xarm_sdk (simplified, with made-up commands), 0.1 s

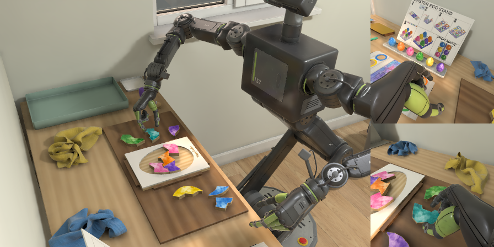R 436 -259 47, -1 54 -84, 100 1 0, 23, tips 15 20 124, 15 74 125, 6 44 74, -10 40 66, -21 39 60. L 444 360 133, 44 -66 -61, -83 -56 1, 38, tips 15 -10 124, 15 -83 125, 7 -43 74, -10 -40 66, -22 -40 59. Base. Camera 1010 867 953, -45 -68 -58, -84 55 0
right.set_servo_cartesian([435.6, -258.6, 47.3, 180.0, -32.9, 90.8])
right.set_gripper_position(208)
right.move_thumb(14.5, 20.3, 124.4)
right.move_index(15.0, 73.6, 125.5)
right.move_middle(6.4, 43.8, 74.2)
right.move_ring(-9.8, 40.0, 65.9)
right.move_little(-21.0, 39.0, 59.7)
left.set_servo_cartesian([443.5, 360.3, 132.7, 179.5, -52.4, -55.5])
left.set_gripper_position(334)
left.move_thumb(15.2, -10.4, 124.2)
left.move_index(14.9, -82.8, 125.3)
left.move_middle(6.5, -43.4, 74.0)
left.move_ring(-10.1, -40.1, 65.9)
left.move_little(-21.9, -39.5, 59.2)
base.move(0.0, 0.0, 0.0)

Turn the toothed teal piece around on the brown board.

right.set_servo_cartesian([436.7, -255.5, 37.8, 180.0, -32.9, 91.3])
right.move_thumb(14.7, 20.0, 124.4)
right.move_index(14.9, 73.7, 125.5)
right.move_middle(6.2, 43.1, 73.8)
right.move_ring(-9.8, 40.1, 65.8)
right.move_little(-21.6, 38.7, 59.7)
left.set_servo_cartesian([443.4, 360.1, 132.9, 179.4, -52.5, -55.4])
left.set_gripper_position(331)
left.move_thumb(15.2, -10.3, 124.2)
left.move_index(14.9, -82.5, 125.4)
left.move_middle(6.6, -43.4, 73.3)
left.move_ring(-10.2, -40.1, 65.7)
left.move_little(-21.9, -39.7, 59.1)
